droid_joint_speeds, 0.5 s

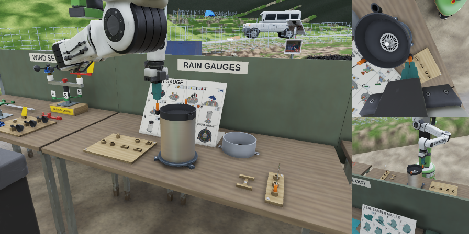R joints -74 77 86 103 -79 -97 87, 744 159 299, 0 0 -100, -90 43 0, 2. Torso joints 542. Base. Camera -146 -288 548, 88 35 -33, 37 -93 0

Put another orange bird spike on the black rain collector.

[0.00, -0.03, 0.02, -0.01, 0.03, 0.02, 0.01, 1.00, 0.000, 0.000, 0.000, 0.000]
